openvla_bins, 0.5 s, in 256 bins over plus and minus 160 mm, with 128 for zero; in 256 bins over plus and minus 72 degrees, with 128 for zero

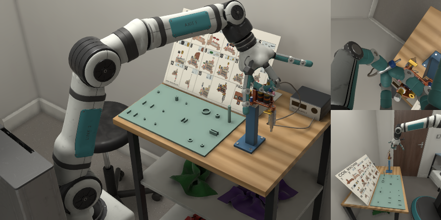R 307 -58 1518, 55 79 28, -25 -17 95, 7, tips 0 -11 131, 111 -36 130, 6 10 132, -6 10 132, -112 -37 130. Base. Camera 1162, -6 -80 -59

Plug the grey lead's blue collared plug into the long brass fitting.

128 129 128 128 128 128 0 128 128 128 128 128 128 128 128 128 128 128 128 128 128 128 128 128 128
